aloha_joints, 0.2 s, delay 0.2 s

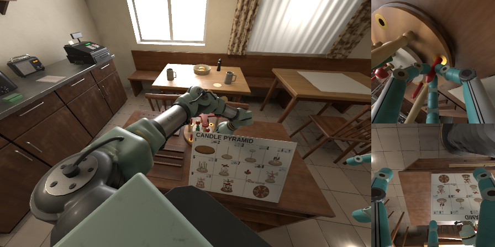R joints 105 45 -75 117 -120 137 114, 402 -207 390, 0 0 -100, 0 100 0, 142, tips 0 -82 147, 71 41 147, -71 41 147. L joints 86 13 -121 59 -124 98 -66, 595 234 69, -4 46 -89, 7 -88 -46, 10, tips 0 12 146, 11 -7 146, -12 -7 146. Torso joints 449. Base. Head 40 44. Camera 91 51 669, 55 46 -69, 64 -77 0
[1.498, 0.225, -2.120, 1.025, -2.161, 1.715, -1.155, 0.07, 0.000, 0.012, 0.146, 0.011, -0.007, 0.146, -0.012, -0.007, 0.146, 1.835, 0.783, -1.307, 2.033, -2.097, 2.397, 1.998, 1.00, 0.000, -0.082, 0.147, 0.071, 0.041, 0.147, -0.071, 0.041, 0.147, 0.449, 0.000, 0.000, 0.000, 0.696, 0.762]

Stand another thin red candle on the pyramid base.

[1.487, 0.221, -2.120, 1.012, -2.162, 1.707, -1.154, 0.00, 0.000, 0.008, 0.144, 0.000, -0.003, 0.141, -0.001, -0.003, 0.141, 1.835, 0.782, -1.308, 2.031, -2.098, 2.396, 1.997, 1.00, 0.000, -0.082, 0.147, 0.071, 0.041, 0.147, -0.071, 0.041, 0.147, 0.449, 0.000, 0.000, 0.000, 0.695, 0.762]
